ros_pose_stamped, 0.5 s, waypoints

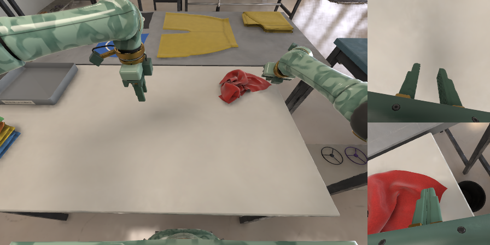R 748 -389 51, 60 -13 -79, -22 -98 -1, 0. L 528 130 164, 0 0 -100, 100 1 0, 30. Base. Head 0 54. Camera 159 0 516, 59 0 -81, 0 -100 0
right_pose: {position: {x: 0.7478, y: -0.3893, z: 0.0507}, orientation: {x: 0.939, y: -0.105, z: 0.325, w: 0.032}}
right_gripper: {position: 0.0000}
left_pose: {position: {x: 0.5283, y: 0.1298, z: 0.1644}, orientation: {x: -0.702, y: -0.712, z: 0.002, w: 0.002}}
left_gripper: {position: 0.0302}
base: {forward: 0.0000, left: 0.0000, turn_left: 0.000}
head: {pan: -0.002, tilt: 0.942}

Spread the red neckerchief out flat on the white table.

right_pose: {position: {x: 0.7556, y: -0.3860, z: 0.0302}, orientation: {x: 0.940, y: -0.103, z: 0.324, w: 0.035}}
right_gripper: {position: 0.0521}
left_pose: {position: {x: 0.5283, y: 0.1298, z: 0.1643}, orientation: {x: -0.702, y: -0.712, z: 0.002, w: 0.002}}
base: {forward: 0.0000, left: -0.0001, turn_left: 0.000}
